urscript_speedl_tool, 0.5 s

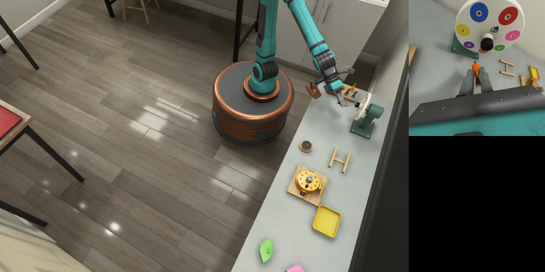R 623 1045 813, 45 64 -63, -18 -62 -76, 15. Base. Camera 1952, -3 85 52, 100 3 0

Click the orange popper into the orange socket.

speedl(in_tool([0.017, 0.015, 0.057, 0.03, -0.03, 0.37]), a=5)
rq_move(255)
set_base([0.000, 0.000, 0.000])
